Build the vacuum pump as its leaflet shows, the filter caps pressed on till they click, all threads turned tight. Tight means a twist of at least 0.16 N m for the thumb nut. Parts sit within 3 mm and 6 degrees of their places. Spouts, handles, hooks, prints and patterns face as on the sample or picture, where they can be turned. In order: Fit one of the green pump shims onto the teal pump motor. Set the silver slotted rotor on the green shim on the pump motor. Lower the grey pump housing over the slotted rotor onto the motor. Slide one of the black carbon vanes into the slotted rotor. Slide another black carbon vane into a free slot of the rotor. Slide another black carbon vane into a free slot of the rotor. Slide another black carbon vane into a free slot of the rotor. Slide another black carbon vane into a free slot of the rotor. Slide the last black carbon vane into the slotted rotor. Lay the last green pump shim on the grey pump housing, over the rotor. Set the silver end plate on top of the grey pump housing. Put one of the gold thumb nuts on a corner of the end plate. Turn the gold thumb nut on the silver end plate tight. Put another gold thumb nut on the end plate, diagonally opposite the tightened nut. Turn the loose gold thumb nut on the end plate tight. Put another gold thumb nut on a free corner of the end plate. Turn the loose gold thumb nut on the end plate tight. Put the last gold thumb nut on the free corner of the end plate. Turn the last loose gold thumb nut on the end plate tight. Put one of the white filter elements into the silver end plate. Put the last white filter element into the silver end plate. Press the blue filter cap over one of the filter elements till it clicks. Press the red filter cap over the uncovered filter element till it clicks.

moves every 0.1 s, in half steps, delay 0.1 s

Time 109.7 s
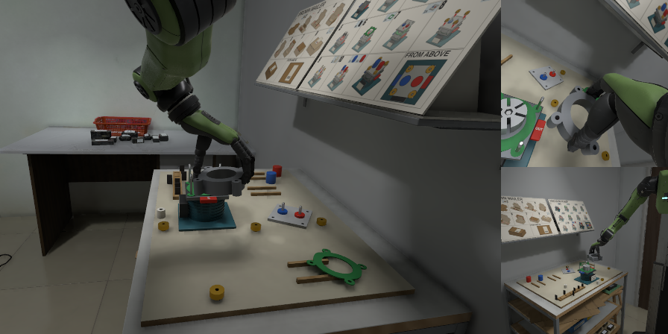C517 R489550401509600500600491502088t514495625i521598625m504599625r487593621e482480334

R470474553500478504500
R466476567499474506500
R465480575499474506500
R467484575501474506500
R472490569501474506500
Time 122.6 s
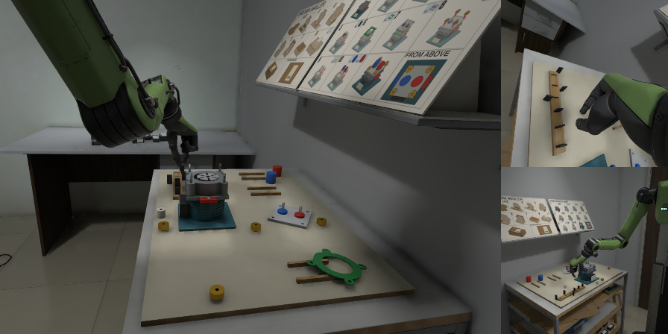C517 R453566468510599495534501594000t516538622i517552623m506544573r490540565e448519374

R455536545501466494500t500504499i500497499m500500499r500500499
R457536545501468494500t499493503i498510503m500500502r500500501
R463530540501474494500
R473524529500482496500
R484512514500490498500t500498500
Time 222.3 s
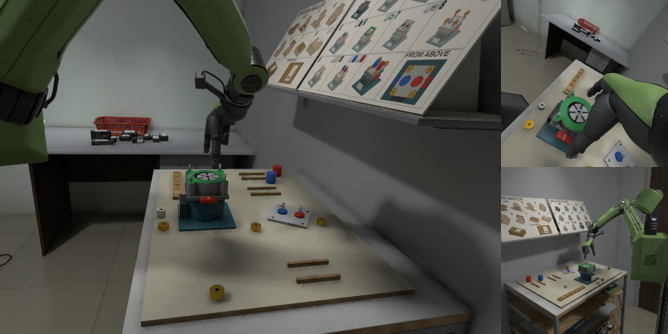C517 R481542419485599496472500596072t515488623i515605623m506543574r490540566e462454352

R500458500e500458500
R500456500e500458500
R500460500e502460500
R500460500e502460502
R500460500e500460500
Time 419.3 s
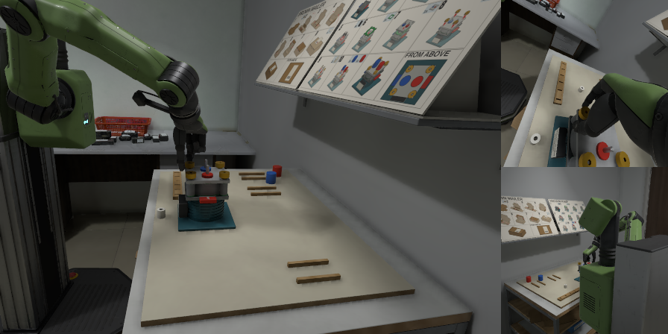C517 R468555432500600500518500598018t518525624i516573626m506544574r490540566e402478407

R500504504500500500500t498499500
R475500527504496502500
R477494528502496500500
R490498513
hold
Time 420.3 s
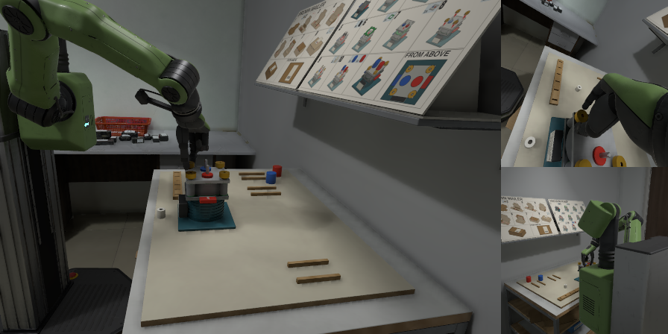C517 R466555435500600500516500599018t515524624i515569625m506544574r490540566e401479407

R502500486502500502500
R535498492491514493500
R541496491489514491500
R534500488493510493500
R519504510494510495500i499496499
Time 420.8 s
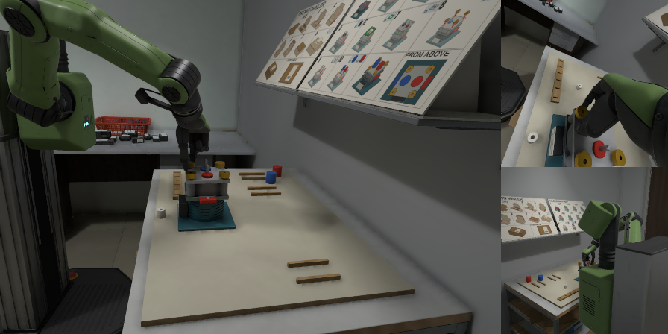C517 R470555431501600498520502598018t515524624i515570626m506544574r490540566e402479408

R502502538494510495500i499499500
R471496539502496502500
R451496523511484507500
R456500513511486509500t503503500
R467500510507492507500t509505500
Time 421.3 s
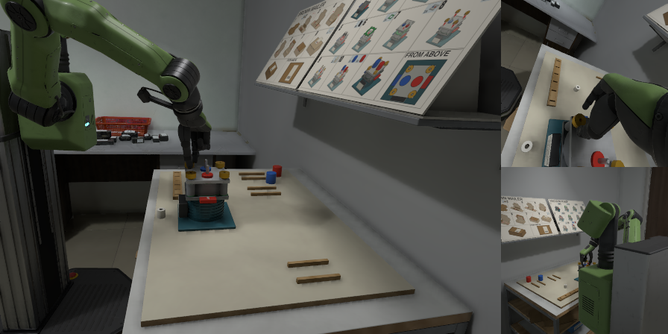C517 R465555437500600501517499599022t506520624i515570626m506544574r490540566e399477407

R481500490505492507500t513507500
R500500462506490505500t506505500
R529504461498502498500t500501500
R546502481489516491500t498499500
R541496491489516491500i500498500
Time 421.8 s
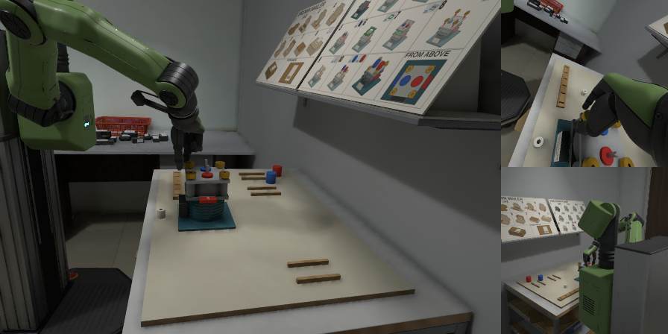C517 R465556432497600503514498599018t516526624i515572626m506544574r490540566e401479407

R534498488493512493500i499496499
R519504510494510495500i500496499
R501502540494510495500i500499499
R471496541502496502500
R451496523509484509500i500501500
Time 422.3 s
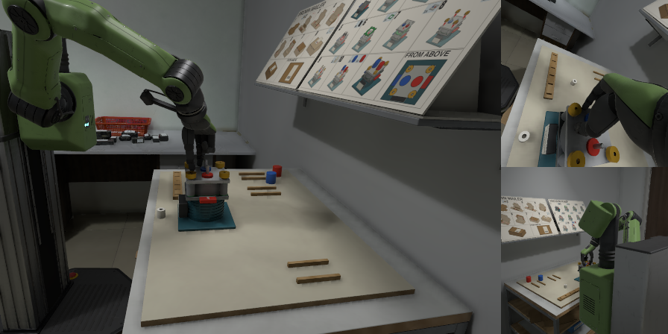C517 R470556436502600496523503597017t515524624i515569625m506544574r490540566e401477409

R456500513511486509500
R466500512507492505500t509505500
R479500490507490507500t513507500
R492502463505490507500t517510500
R526502463498504498500t504503500
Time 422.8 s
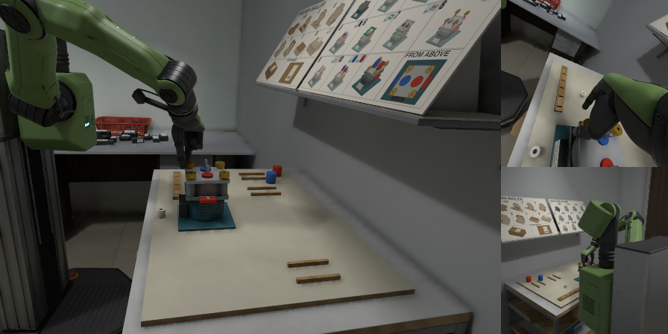C517 R462555436497600504511497599018t516524624i515569625m506544574r490540566e400480406

R546500481489516491500t498499500
R541496491489516491500t496498500
R532498487493510493500i498496500
R517504512494510497500
R501502540494510495500i500498500
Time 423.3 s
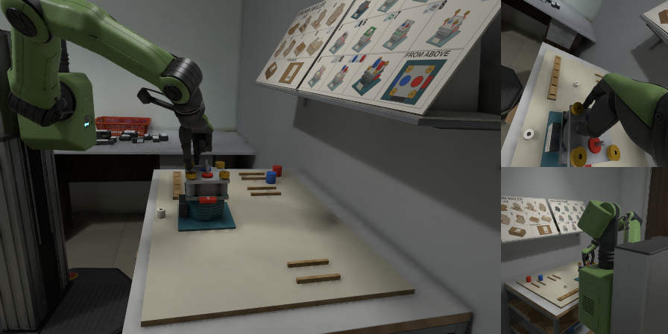C517 R471556431501600498520502598017t515525624i515570625m506544574r490540566e402478408

R473498541502496500500
R451496523509484507500
R456500513511486509500t503503500
R466500512507492507500t509505501
R479500490507490507500t513507501
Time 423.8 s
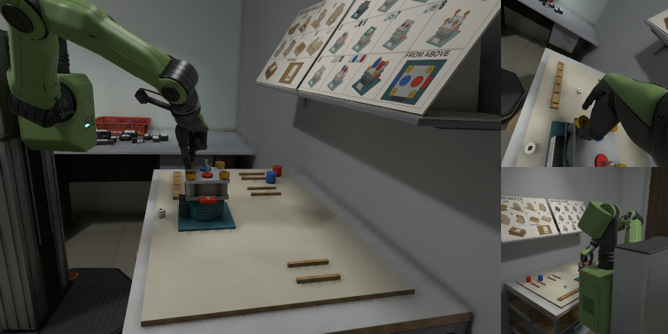C517 R464555438499600501515499599023t504519624i515569625m506544574r490540566e399477407

R492502463507490507500t516510500
R527502461498504500500t503503499
R547500479489516493500t498499500
R543496491489514491500i500499500
R532498487493510493500t498499500i499496499
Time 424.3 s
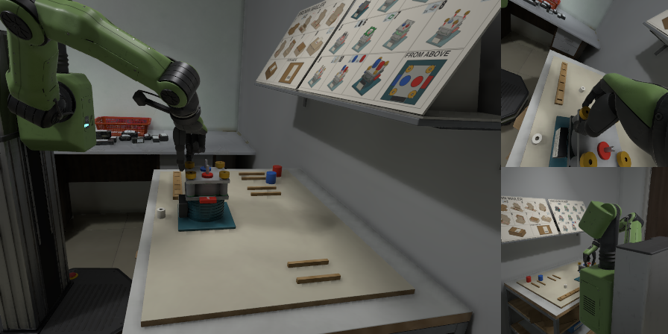C517 R468555432500600499518501598019t516525624i516573626m506544574r490540566e402480407

R504504502500502500500i499495499
R477502526504494500500
R473498527503482494500i500499500
R485500512502474486500
R496502500502472482500
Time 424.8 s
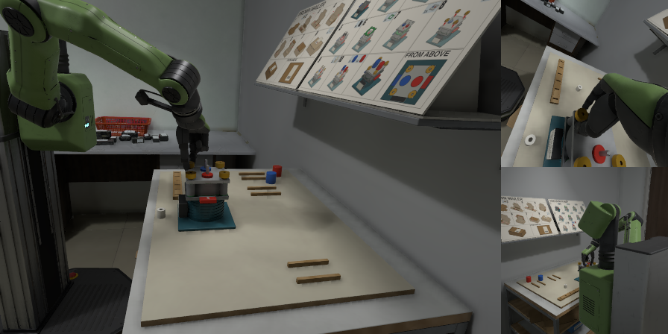C517 R466555435504600500510500599017t515525624i515569625m506544574r490540566e400479407

R496504496502470482500i500501500
R496502498502470482500
R496500500502470482500
R496500500502472482500
R498500500502472482500
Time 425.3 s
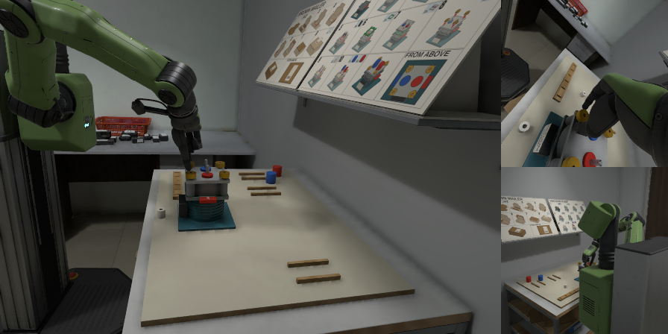C517 R466556434522597506479499598017t515525624i515570625m506544574r490540566e399480405

R498500502502476484500
R498500502501480488500
R498500500501488492500
R500500500
hold
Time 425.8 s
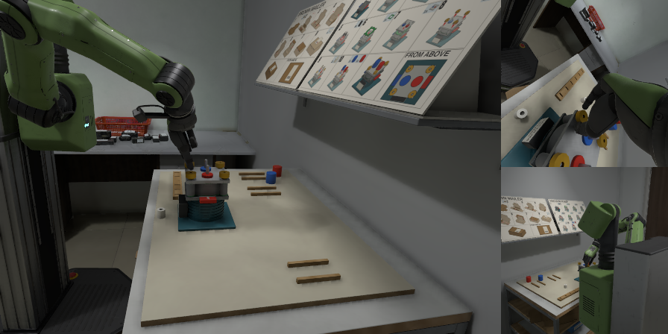C517 R466556435530595511465500594017t515525624i515570625m506544574r490540566e398481404

hold
R502498502497510508500t500504500i500496500
R504498500496520514500
R504500500497514510500t500504500i500496500
Rt500504500i500495500
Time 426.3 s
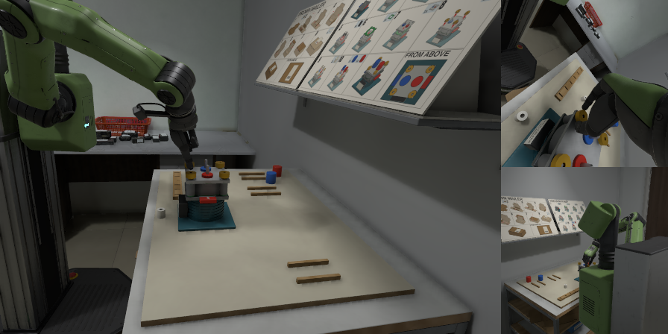C517 R466556435525596507473500596013t515527624i515566625m506544574r490540566e399480405

Rt500499500
R500500502500502502500
R500500502499508506500t500508498i501493498m500500499r500500499
R502500502499516512500t501517496i502485495m500500497r500500497
R502500500498524516500t502522493i503480492
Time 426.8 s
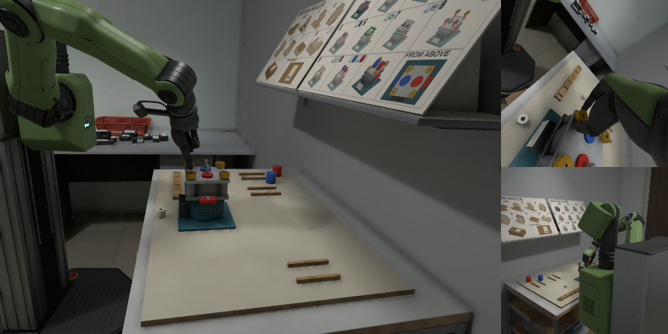C517 R466556435522597505478500598010t515529624i515563625m506544573r490540565e400479406

R504498502498528518500m500500497r500500497
R504498502498528516500t503521493i503480492m500500497r500500497
R504498500498528516500t504521493i503481493m500500497
R504498500500530516500t505521493m500500497r500500497
R504498500500530516500
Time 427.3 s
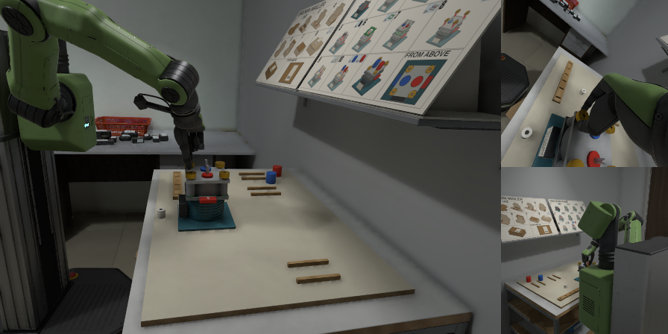C517 R466556435506600500504500600008t512530624i515562625m507544569r490540560e401479408

R504500498502530516500t507522493m500500497r500501497
R506500499502530514500t509521493m500500497
R506500499504530515500
R506500497504530515500t511521493m500501498r500501499
R506500497506532515500
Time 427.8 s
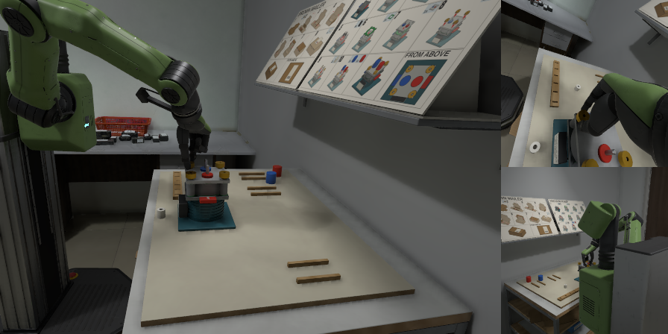C517 R466556435491600503531500595008t510530624i515562625m507544565r490542557e401479407

R504500496506532515500
R504500496508530515500t512522493m500500499r500501499
R504500496508530515500
R504500496511530513500t513521493i503482493
R505502494511530513500
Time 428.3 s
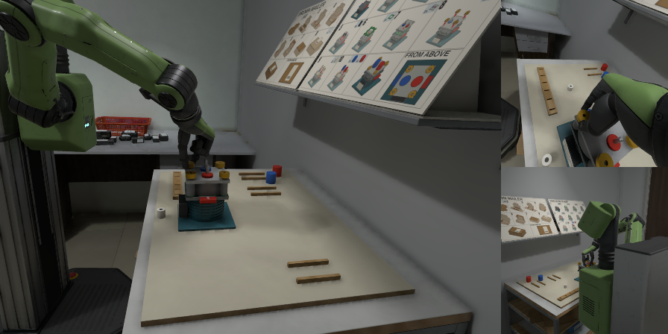C517 R467556435479597514556500583008t509530624i515562625m507545563r490543556e399482404

R505502494511526513500
R504500496509522511500t514521493
R502500498505514507500
Rt515521493
hold
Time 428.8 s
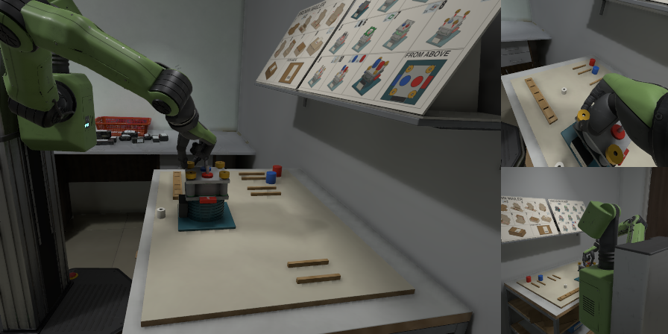C517 R467556434474593525570500571008t510531623i516563625m507545563r490543556e398484401

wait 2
Rt512516496i501486496
R500500500t504505499i500495499
Rt500499500i500501500
R500500500500498500500t500498500i500502500
R502500500495490493500t501496500i500503500
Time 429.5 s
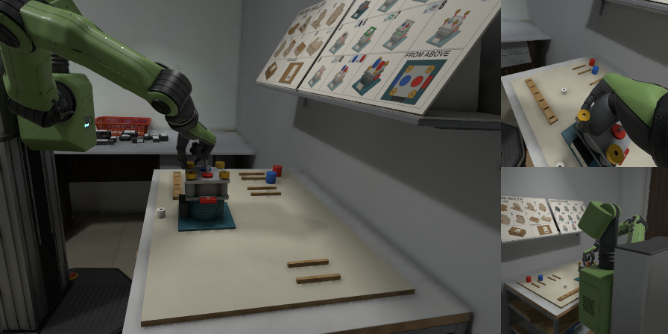C517 R466556434474593525570500572010t508530623i516565626m507545563r490543556e398484401

R504502502489480489500t502496500i500503500
R502502502487474486500t501497500
R500500504490472485500t502498500m500499503r500499502
R498498504492472485500t503498501i499501500m500499507r500498506
R496498504492470485500t503499501m500498507r500498508
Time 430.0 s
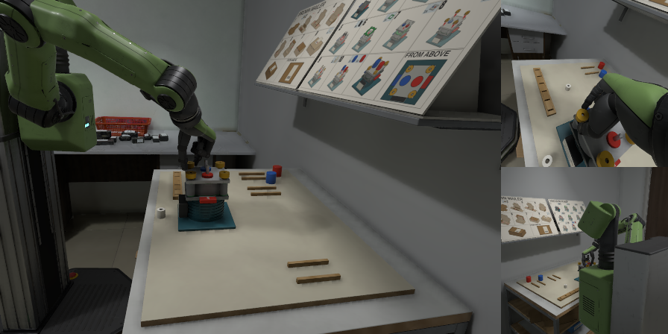C517 R467556434484598509549500587016t512525624i515568626m507544568r490541560e400481405

R498498502492470485500t503499501m499500506r500498506
R498500502494470485500i500501500m500500502r500499504
R498500502494472485500m500500502
R496500502496472485500t501500500m500500502r500500502
R496500502496470485500
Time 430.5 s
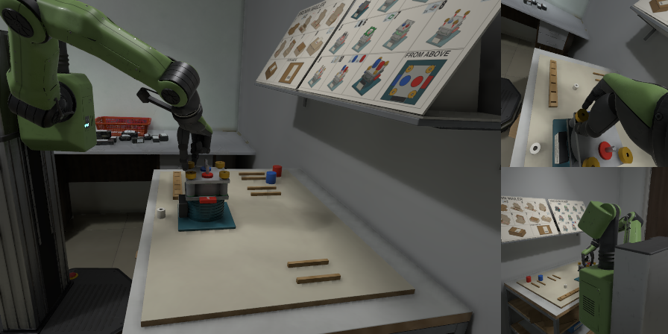C517 R467556435496600501525500597017t514524625i515570626m507543572r490540565e401479407

R496500502498470484500m500500502
R496500502498472484500
R496498500498472484500
R496500500500472484500m500501501e500496498
R496500500500472484500
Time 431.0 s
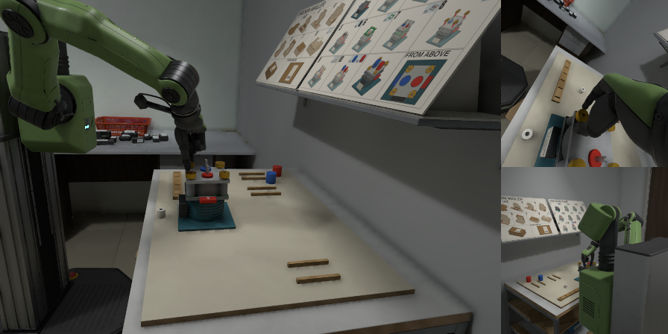C517 R467556435511599500497500600017t515524624i515570626m507543574r490540566e400480407

R498500500502474486500
R496502500501480488500
R500500500501490492500
hold
R500498500500500500500
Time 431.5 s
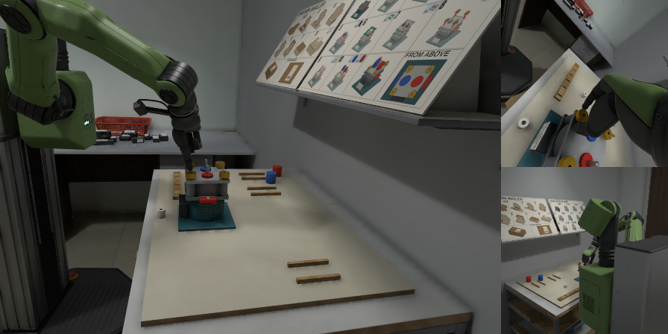C517 R467556435520598503482500598017t515524624i515570626m507544575r490540566e400478406

hold
Rt500505500i500495500
R500492500i500494500
R500486500t500505500i500494500
R500490500t500505500i500494500
Rt500505499i500494499m500500499
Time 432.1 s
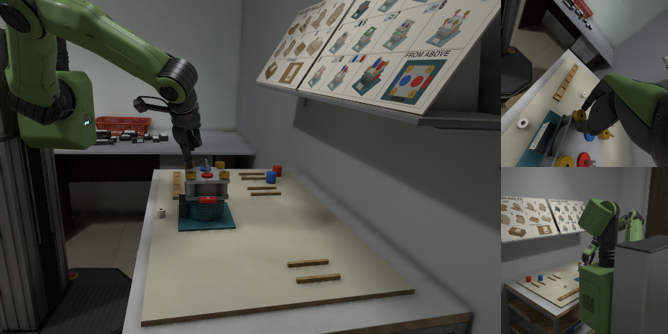C517 R467554435520598503482500598011t515528625i515565626m507544575r490540566e400477406

Rt501515495i502484494m500500497r500500498
Rt502524491i504476490r500500497
R500504500499508506500t503526490i505473489m500500497r500500497
R502512500499516510500t503526490i505473489m500500497r500500497
R502512502498522514500t504522492i504476491m500500497r500500497
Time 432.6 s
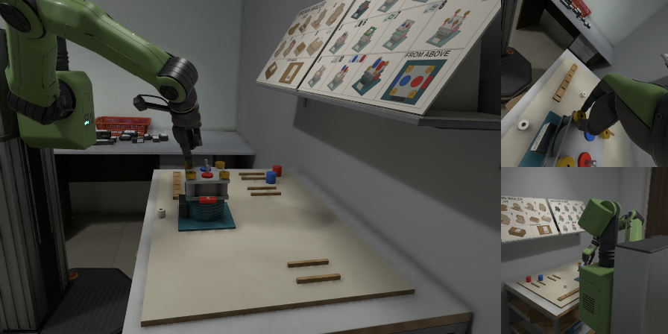C517 R466555435517599502488500599007t513531624i515562625m507544571r490540563e400477407

R504510500500528518500t505523492i504476490m500500497r500500497
R504510500500530518500t507525491i504475490m500500497r500500497
R504510500500530518500t509526490i505474489m500500497r500501497
R502510500502530518500
R498508500504528517500i495474488m500500497r500501498
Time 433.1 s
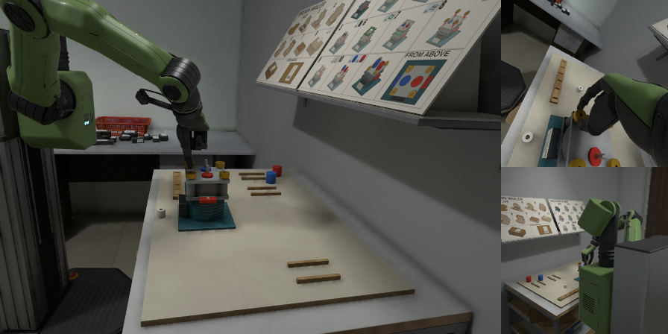C517 R467555435501600500515500599007t510531623i519561625m507544566r490541558e401477408

R502508498504526515500t512527490i501475489m500500497r500501498
R504510498503522512500
R502510500503514508500t515526491i500474488m500501499r500501499
R500508500502504502500t516526490r499501500
R500508500500494498500t517526490
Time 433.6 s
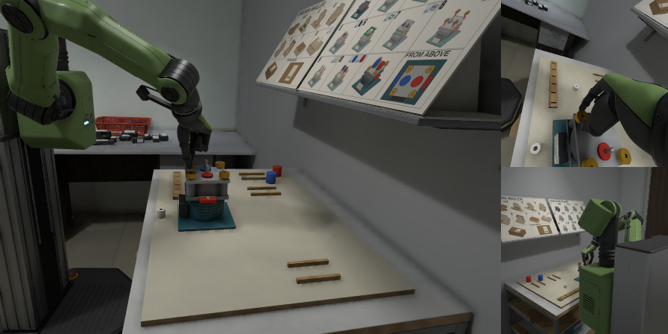C517 R467555435494600502529500596007t508532623i520561626m507545563r490543556e401478407

R500508500499486494500t519526490r500501500
R500508500499484492500
R498508500499484492500
R498510500498490496500t518527489
hold
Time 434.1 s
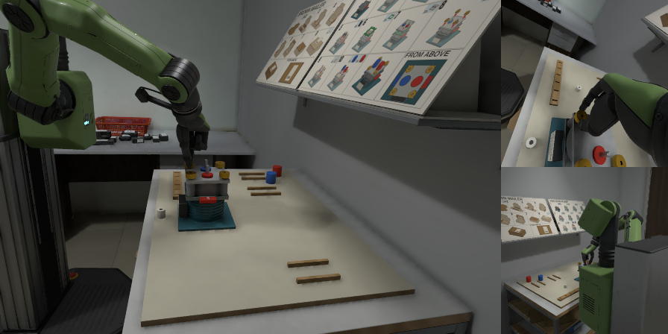C517 R467555435500600500517500599008t511531623i519562626m507545563r490543556e401477408

hold
R500500500500500500500
hold
hold
R500506498t504518494i500479491
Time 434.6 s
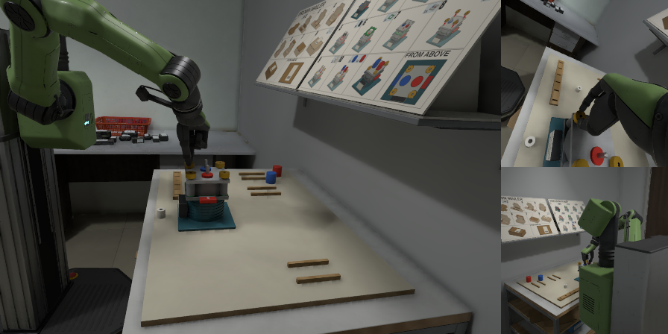C517 R467554435500600499516501599002t515536622i519559625m507545563r490543556e401477408

hold
Rt502518494i501481492r500499501
hold
Rt504520492i503479491
Rt505519492i504480491m500500501
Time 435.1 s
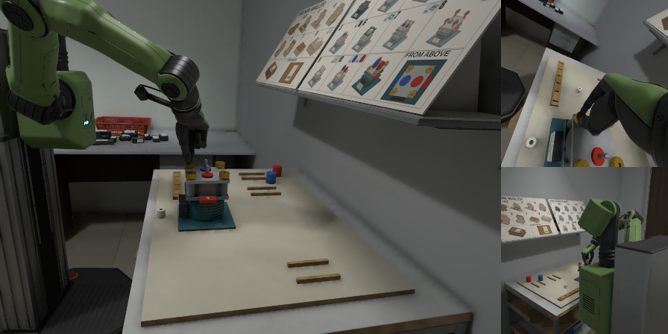C517 R467553435501600499517500599000t515536623i519558625m507545563r490542557e401477408

Rt502509496i500488495m500499504r500499503
Rt501494501i491504500m500498507r500499505
Rt502487502i490513501m499500507r500499505
Rt503485502i494514501m499500506r500499506
Rt502485502i496515501m500500505r500499505
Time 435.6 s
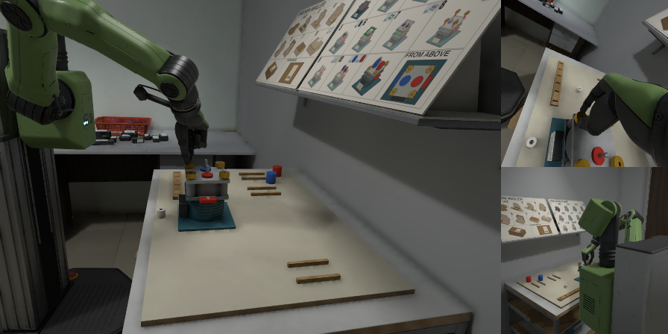C517 R466554434500600500517500599012t515527624i516565624m506544572r490541563e401477407

Rt501494501i497511501m500500502
Rt500499500i500501500m500500501
R498500502t500502500i501497500
hold
hold
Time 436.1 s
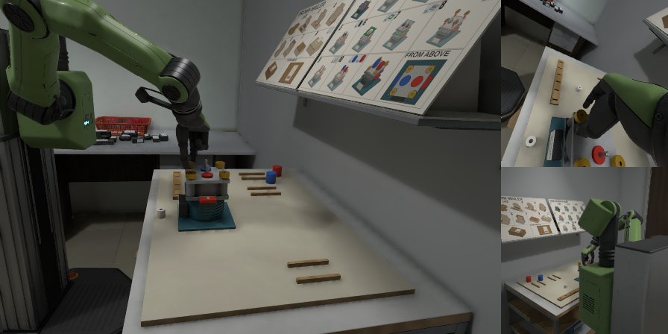C517 R467555434500600500517500599020t515523624i515572625m506544574r490540566e401477408

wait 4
R498500500
R498500500502500500500
hold
hold
R500480500t500501500
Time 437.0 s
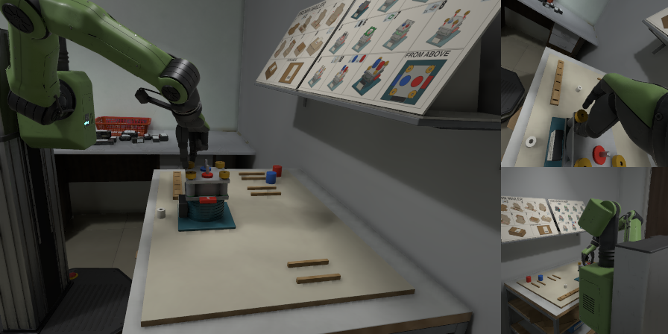C517 R467555434500600500516500599020t515523624i515571625m506544574r490540566e401477407

R498464504500502502500t500504499i501497499
R487472511499502512500t500511498i501489498m500500498r500500498
R474490517498502522500t500503500i500497500m500499500r500500499
R471502529495506524500t501509498i501492499m500500498r500500498
R469508539496508520500t499494501i499505501m500500501r500500501
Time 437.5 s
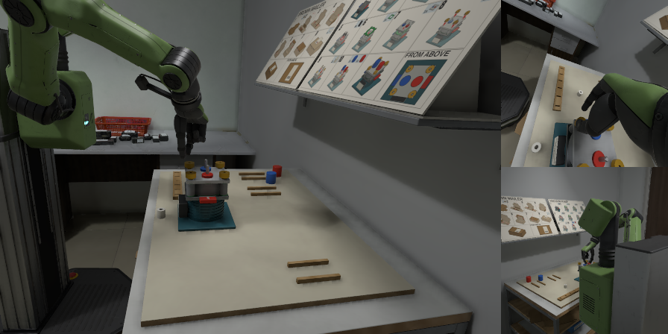C517 R463550437489599499518503598010t515530624i516565624m506543573r490540565e401474411

R472520533497506512500
R481530522500504504500
R491522511
R498508502502500500500t500499500
hold
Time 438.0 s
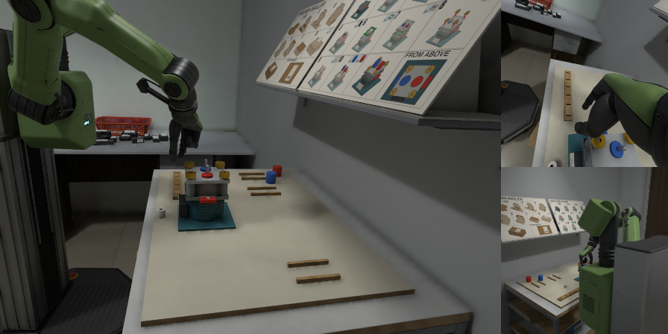C517 R457555443482598498522506597017t515524624i515569625m506543574r490540566e401473412

hold
hold
hold
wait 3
B500500505
B500500518
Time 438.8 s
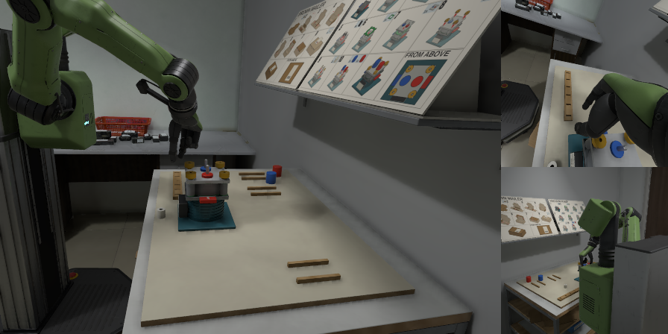C517 R457555443482598498522506597017t515524624i515569625m506543574r490540566e401473412

B500500536
B500500552
R502500504 B500500559
B500500559
B500500551
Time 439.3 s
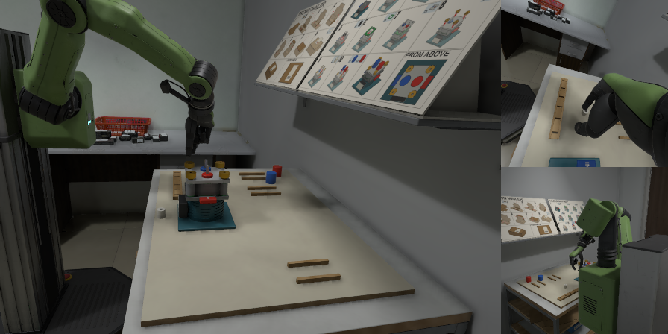C517 R465555464482598495505506600017t515524624i515569625m506543574r490540566e417473425

R500500500500500500500 B500500537
B500500518
hold
hold
hold
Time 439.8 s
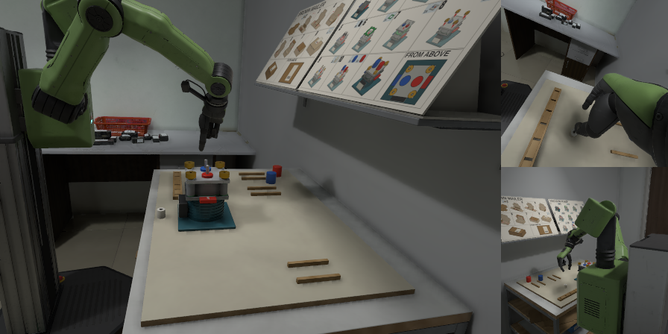C517 R468555476483598494496506600017t515524624i515569625m506543574r490540566e422473431

hold
hold
R506526503502504496500
R511554505505506491500
R516580504506510485500
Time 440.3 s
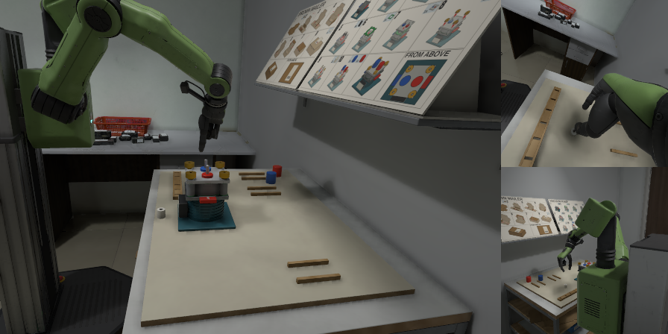C517 R469559476485599495498505600017t515524624i515569625m506543574r490540566e424475430

R514592504508512481500
R508578501506512483500
R506556499504508486500
R502530498501504492500
hold
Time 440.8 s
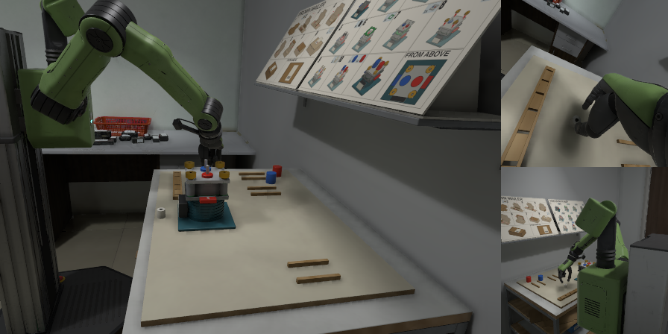C517 R472578476499600501507499600017t515524624i515569625m506543574r490540566e427484424

hold
hold
hold
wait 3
R500512502500506500500
R500526502500512500500
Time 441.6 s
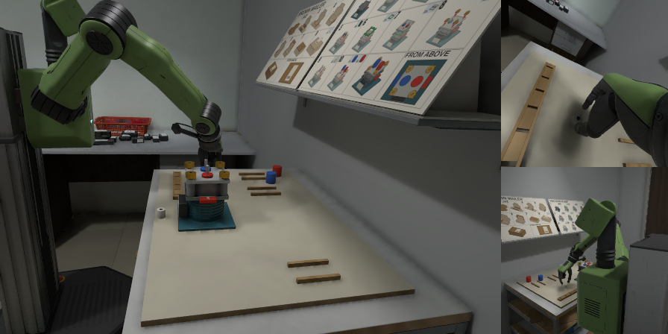C517 R472580477499600500511500599017t515524624i515569625m506543574r490540566e427485423

R500526500500512500500
R500518500500508498500
R500510502
hold
hold
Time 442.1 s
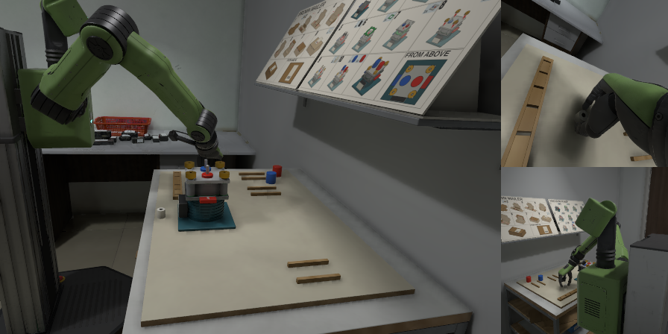C517 R472584477500600500516500599017t515524624i515569625m506543574r490540566e428487422

R500500500
Rt500504500i500497500
Rt500505500i500496500
Ri500496500
Rt500504500i500496500
Rt500504500i500496500
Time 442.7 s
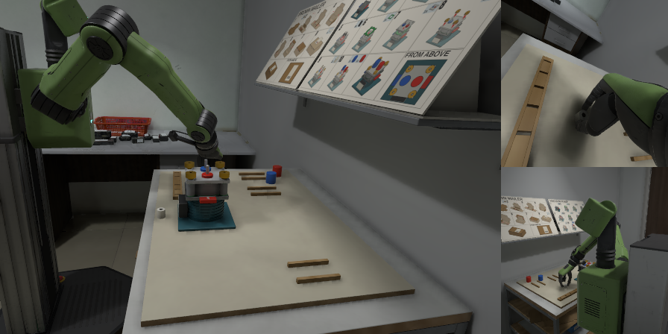C517 R472584477500600500516500599009t515530624i515564625m506543574r490540566e428487422

Ri500496500
Rt500504500i500495500
Rt500503499i500497499
Rt501507498i501493498m500500497r500500497
Rt501508497i501493497
